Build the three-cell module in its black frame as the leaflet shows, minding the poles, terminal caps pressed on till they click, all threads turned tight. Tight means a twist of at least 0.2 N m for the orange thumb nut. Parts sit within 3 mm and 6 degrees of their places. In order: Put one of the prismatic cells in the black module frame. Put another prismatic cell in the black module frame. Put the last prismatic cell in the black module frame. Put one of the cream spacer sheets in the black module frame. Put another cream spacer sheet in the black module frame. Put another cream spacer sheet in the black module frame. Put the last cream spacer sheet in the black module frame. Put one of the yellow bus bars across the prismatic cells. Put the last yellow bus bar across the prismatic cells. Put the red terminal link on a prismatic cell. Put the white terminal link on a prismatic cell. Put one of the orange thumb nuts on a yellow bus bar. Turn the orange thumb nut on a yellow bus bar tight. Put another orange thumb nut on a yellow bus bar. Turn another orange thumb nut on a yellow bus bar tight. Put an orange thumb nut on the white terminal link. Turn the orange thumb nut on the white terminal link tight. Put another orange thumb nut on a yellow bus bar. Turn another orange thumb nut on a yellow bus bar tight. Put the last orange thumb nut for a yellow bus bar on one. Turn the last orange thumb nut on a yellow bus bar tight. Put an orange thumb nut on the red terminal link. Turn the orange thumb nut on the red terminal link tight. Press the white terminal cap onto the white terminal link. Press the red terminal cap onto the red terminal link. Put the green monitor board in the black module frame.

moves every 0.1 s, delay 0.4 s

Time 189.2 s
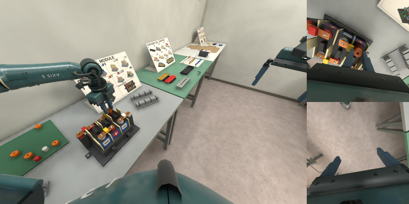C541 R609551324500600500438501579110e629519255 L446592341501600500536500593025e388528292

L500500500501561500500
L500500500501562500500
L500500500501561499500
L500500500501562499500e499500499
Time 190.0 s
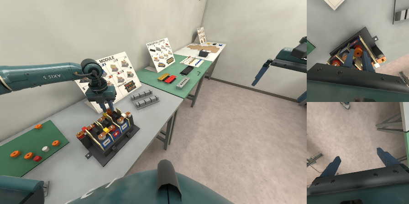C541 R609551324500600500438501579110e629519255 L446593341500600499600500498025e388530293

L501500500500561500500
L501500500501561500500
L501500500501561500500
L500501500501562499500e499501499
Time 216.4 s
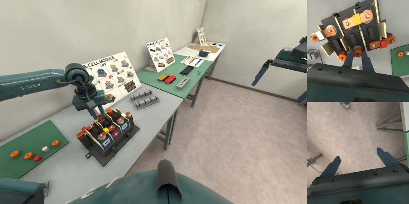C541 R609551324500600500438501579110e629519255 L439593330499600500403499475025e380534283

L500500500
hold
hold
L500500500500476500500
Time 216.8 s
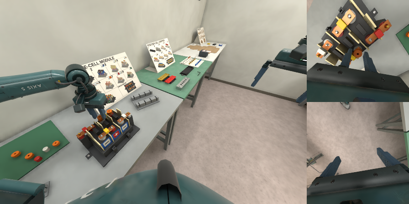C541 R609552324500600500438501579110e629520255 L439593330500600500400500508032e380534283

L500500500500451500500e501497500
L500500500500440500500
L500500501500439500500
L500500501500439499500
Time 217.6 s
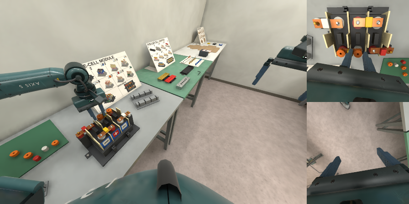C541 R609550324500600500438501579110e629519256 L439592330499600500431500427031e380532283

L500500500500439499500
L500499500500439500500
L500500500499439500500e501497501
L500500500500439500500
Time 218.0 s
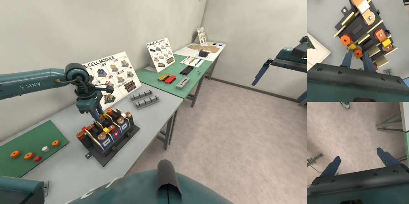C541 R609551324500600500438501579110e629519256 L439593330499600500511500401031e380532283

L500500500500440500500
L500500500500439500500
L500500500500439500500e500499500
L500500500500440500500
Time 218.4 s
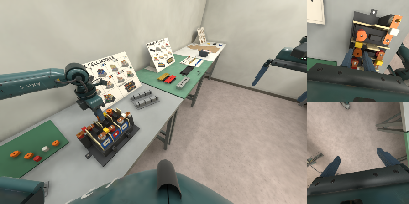C541 R609551324500600500438501579110e629519256 L439593330500600500584500446031e380533283

L500500500500439500500
L500500500500439500500e500498500
L500500500500443500500
L500500500500464500500
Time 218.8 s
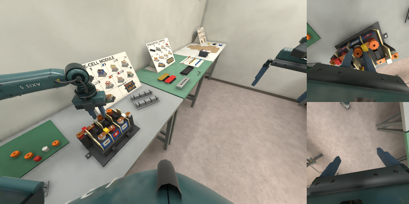C541 R609551324500600500438501579110e629519256 L439593330499600500595501531031e380533283

L500500500500486500486
hold
L500500500
hold
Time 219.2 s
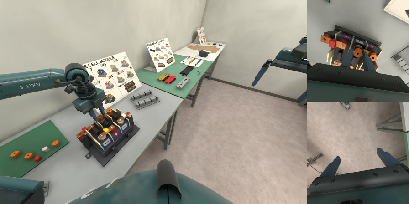C541 R609552324500600500438501579110e629520256 L439593330499600500542500591031e380532283

L500500500500504500500
L500500500500525500500
L500500500500547500490
L500500500500558500500e501497500
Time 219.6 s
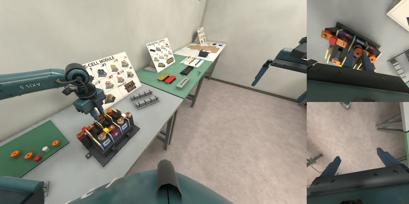C541 R609552324500600500438501579110e629520255 L439593330499600500537500593024e380532283

L500500500500562500500
L500500500500562500500
L500500500500562500500
L500500500500561500500
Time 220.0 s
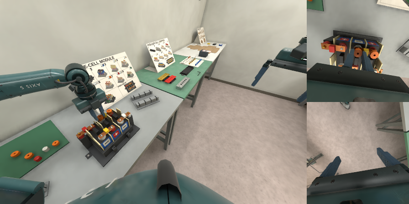C541 R609551324500600500438501579110e629519255 L439593330499600500574500567024e380533283

L500500500500561500500e501498501
L500500500500561500500
L501500500500561500500
L501500500501562500500
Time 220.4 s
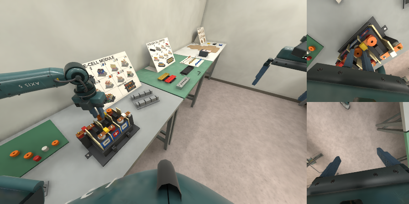C541 R609551324500600500438501579110e629519256 L439592330500600500599500484024e380532283

L501500500501562500500
L501500500500562500500e500498500
L501501500500562500500
L501501500500562500500
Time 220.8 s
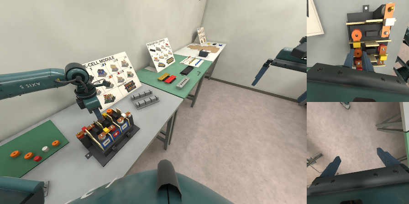C541 R609551324500600500438501579110e629519256 L439592330499600499550500414024e380532283

L501501500500562500500
L501501500500562500500
L501501500501562500500e499500499
L500501500500561500500
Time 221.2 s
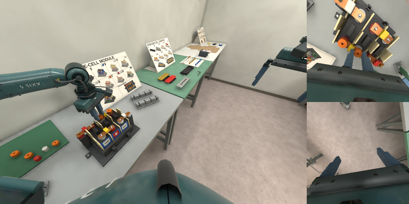C541 R609551324500600500438501579110e629519256 L439592330500600500463500407024e380532283

L500501500500558500500
L500501500500537500500
L500501500500515500510
L500500500500503500508
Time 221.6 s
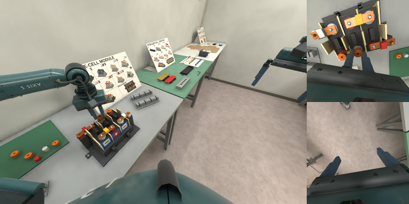C541 R609551324500600500438501579110e629520256 L439593330499600500405499470024e380534283

hold
hold
hold
hold
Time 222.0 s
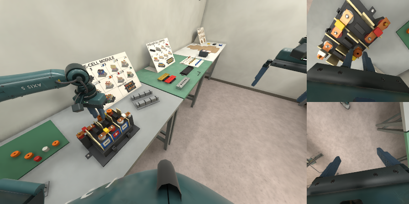C541 R609552324500600500438501579110e629520256 L439593331499600500401499514032e380534283

L500500500500475500500e500498500
L500500500500450500500
L500500500500439500500
L500500499500439500500e500497499
L500500500500438500500
L500500500500438500500
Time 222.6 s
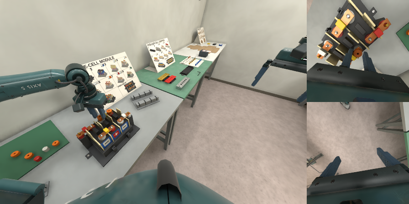C541 R609552324500600500438501579110e629520255 L439593330499600500400499502032e380534283

L500500500500439499500
L500500500500439499500
L500500500500439500500e500497500
L500500500500439500500
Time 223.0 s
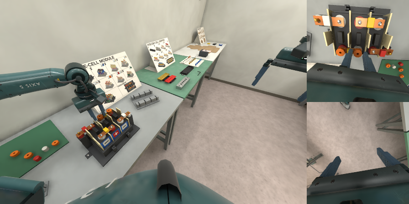C541 R609551324500600500438501579110e629519256 L439592330499600500436499424032e380532283

L500499500500439500500
L500500500500439500500
L500500500500439500500e500498500
L500500500500439500500
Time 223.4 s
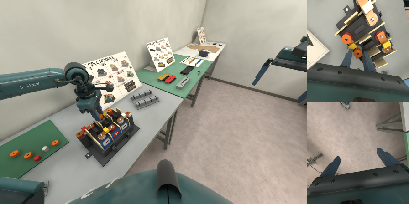C541 R609551324500600500438501579110e629519256 L439592330500600500519500402032e380533283

L500500500500439500500
L500500500500439499500e501497500
L500500500500439499500
L500500500500438500500
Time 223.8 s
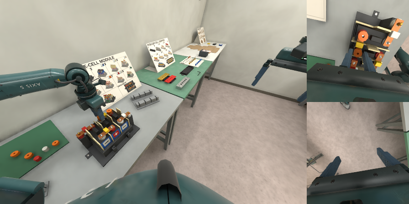C541 R609551324500600500438501579110e629519256 L439593330499600500588501453032e380533283

L500500500499439500500
L500500500500443500500
L500500500500463500500
L500500500500485500486
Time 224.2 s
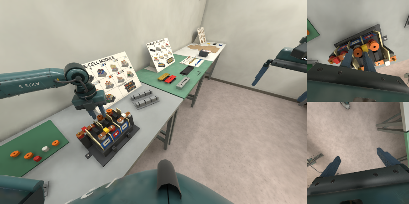C541 R609551324500600500438501579110e629519256 L439592330500600500592500539032e380531283

hold
hold
hold
L500500500500505500500
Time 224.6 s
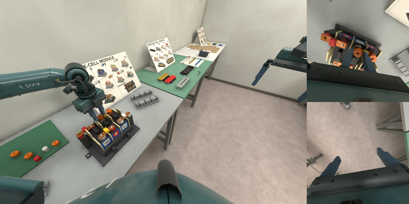C541 R609551324500600500438501579110e629519256 L439592330499600500541500591032e380532283

L500500500500525500500e500498500
L500500500500547500490
L500500500500559500500
L500500500500561500500
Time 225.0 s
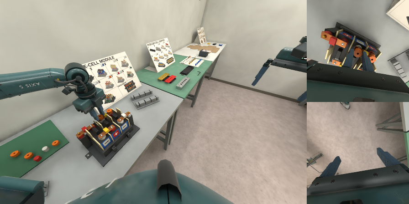C541 R609551324500600500438501579110e629519256 L439592330499600500538500592025e380532283

L500500500500562500500e500500500
L500500500500562500500
L500500500500561500500
L500500500501561500500e501498500
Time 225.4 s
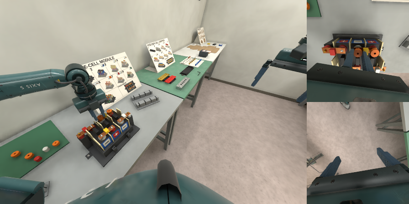C541 R609552324500600500438501579110e629520255 L439593330500600500582500557025e380533283

L500500500501562500500
L500500500500562500500
L500500500500562500500
L500500500501562500500
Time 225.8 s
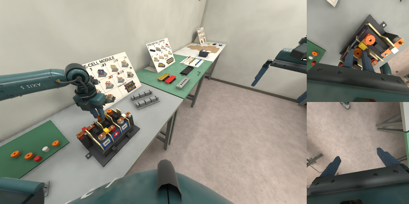C541 R609552324500600500438501579110e629520255 L439593330500600499596500472025e380533283

L500500500501561500500e500500500
L500501500501562500500
L500501500501562500500
L500501500501562500500e501498500
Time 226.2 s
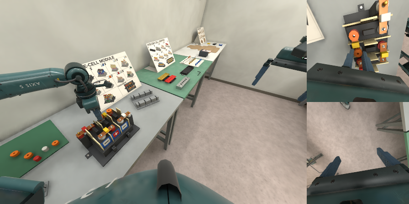C541 R609551324500600500438501579110e629519256 L439592330500600499538500407025e380533283

L500501500500562500500
L500501500500562500500
L500501500500562500500
L500501500500557500500
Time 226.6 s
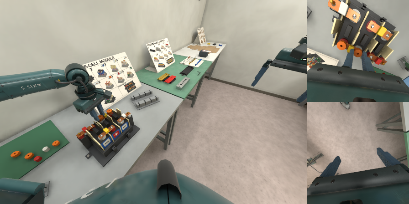C541 R609552324500600500438501579110e629520256 L439593330500600500452499412025e380534283

L500501500500537500500
L500500500500515500510
L500500500500503500507
hold
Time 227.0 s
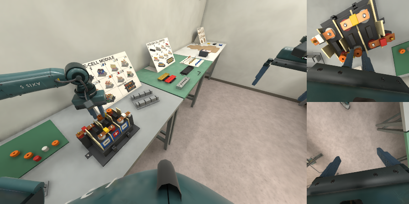C541 R609551324500600500438501579110e629519256 L439592330499600500402499482025e380533283

hold
hold
hold
L500500500500475500500e499497499
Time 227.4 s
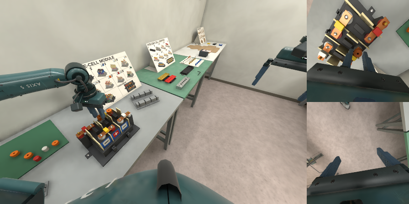C541 R609551324500600500438501579110e629519256 L439592330499600500401499516032e380533283

L500500500500451500500
L500500501500440500500
L500501500500439500500
L500500500500440500500e499498499
L499500500500440500500
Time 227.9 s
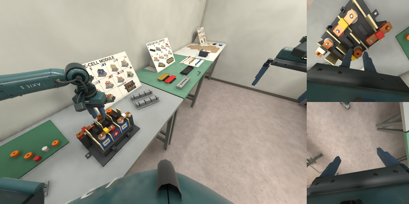C541 R609551324500600500438501579110e629520256 L439593330499600500400499493032e380533283

L500500500500439500500
L500500500500439500500e500497499
L500500500500440500500
L500499500500439500500
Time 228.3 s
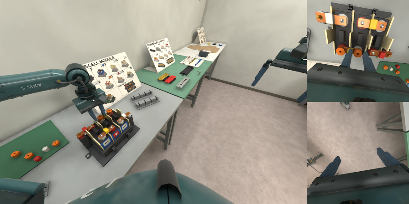C541 R609552324500600500438501579110e629520256 L439593330499600500441499419032e380534283

L500500500500439500500
L500500500500440500500
L500500500500440500500e500497500
L500500500500439500500
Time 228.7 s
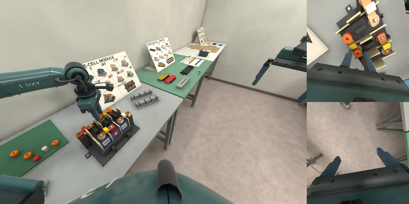C541 R609551324500600500438501579110e629519256 L439592330499600500526500403032e380532283

L500500500500440500500
L500501500500439500500
L500500500500440500500
L500500500500439500500e500498500
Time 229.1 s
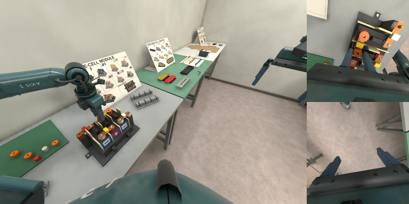C541 R609551324500600500438501579110e629519256 L439592330499600500591501458032e380532283

L500500500500439500500
L500500500500444500500
L500500500500464500500
L500499500500486500486
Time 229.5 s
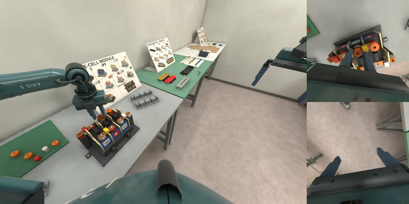C541 R609551324500600500438501579110e629519256 L439592330499600500590501543032e380533283

L500500500
hold
hold
L500500500500505500500
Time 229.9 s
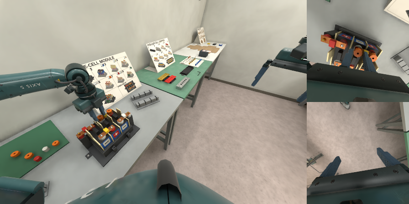C541 R609552324500600500438501579110e629519255 L439593330499600500546500589032e380533283

L500500500500525500500e499498499
L500500500500548500490
L500500500500559500500
L500500500500561500500
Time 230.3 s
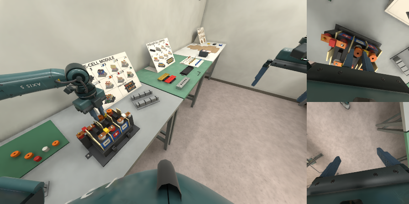C541 R609551324500600500438501579110e629519256 L439593330499600500546501589025e380533283

L500500500500562500500e499500499
L500500500500561500500
L500500500500562500500
L500500500500562500500e499500499
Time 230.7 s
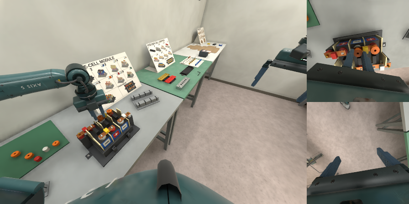C541 R609552324500600500438501579110e629520255 L439593330499600500591501541025e380533283

L500500500500562500500
L500500500500562500500
L500500500500562500500e499500499
L500500500500562500500
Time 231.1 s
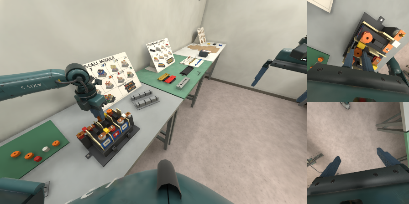C541 R609552324500600500438501579110e629520255 L439593330499600500589500454025e380533283

L500500500500561500500
L500501500500562500500e499499499
L501501500500563500500
L500501500500562500500
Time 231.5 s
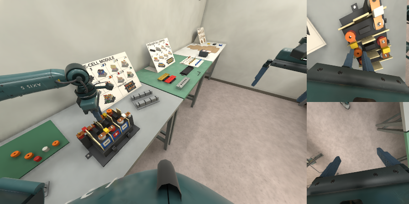C541 R609552324500600500438501579110e629519255 L439593330499600500520500402025e380533283

L500501500500561500500
L500501500500562500500e499500499
L500501500500562500500
L500501500500558500500
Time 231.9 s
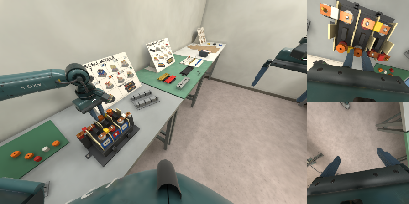C541 R609552324500600500438501579110e629520256 L439593330499600500436499423025e380533283

L500501500500537500500
L500501500500514500510
L500500500500502500507
L500500500
